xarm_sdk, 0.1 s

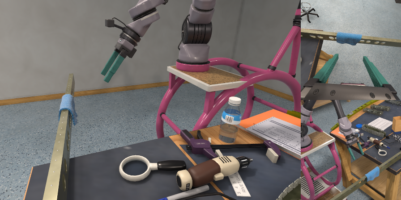R 715 103 1058, 59 -2 -81, -3 -100 0, 80. Camera 801 745 1231, -34 -85 -39, -93 37 1
arm.set_servo_cartesian([715.0, 103.4, 1057.9, 179.9, -36.0, -1.8])
arm.set_gripper_position(850)

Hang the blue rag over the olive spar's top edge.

finish()
